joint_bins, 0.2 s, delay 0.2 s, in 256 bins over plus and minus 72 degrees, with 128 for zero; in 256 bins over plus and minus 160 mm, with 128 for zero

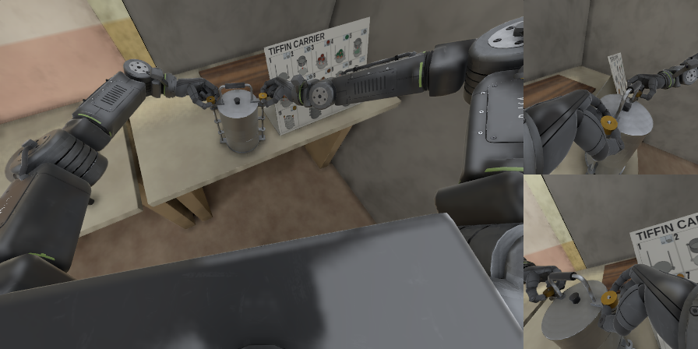R joints 100 43 -132 97 116 11 49, 591 -93 194, 5 84 -54, 100 -5 1, 10, tips 14 22 92, 15 54 92, 5 37 53, -8 35 48, -18 34 43. L joints 67 23 -69 46 131 -69 -18, 595 49 192, -56 -62 -55, -74 67 0, 8, tips 16 -24 92, 15 -50 92, 5 -38 53, -9 -34 48, -18 -34 43. Torso joints 767. Base. Camera 115 -12 617, 45 -8 -89, -17 -98 0

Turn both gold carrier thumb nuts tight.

128 128 128 128 128 128 128 36 127 119 132 127 137 132 128 128 128 128 128 128 128 128 128 128 128 128 128 128 128 128 26 128 137 132 126 120 133 128 128 128 128 128 128 128 129 128 128 128 128 128
